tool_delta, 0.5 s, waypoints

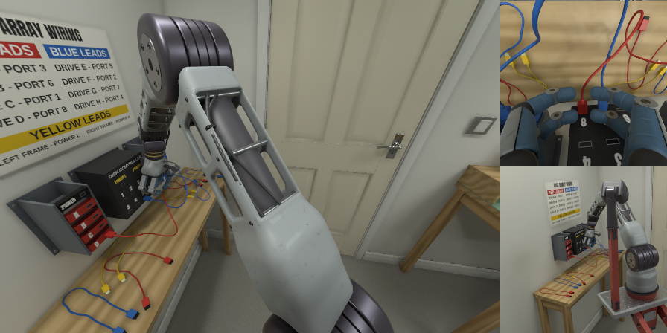R -358 433 543, -18 98 -4, -17 -7 -98, 17, tips 19 -17 131, 18 16 130, -18 17 131, -18 -16 130. Base. Camera 1414, 0 51 86, 100 0 0

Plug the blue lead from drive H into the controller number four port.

R527499442506509500502t499500500i500502500m500500501r500498500 B500500500
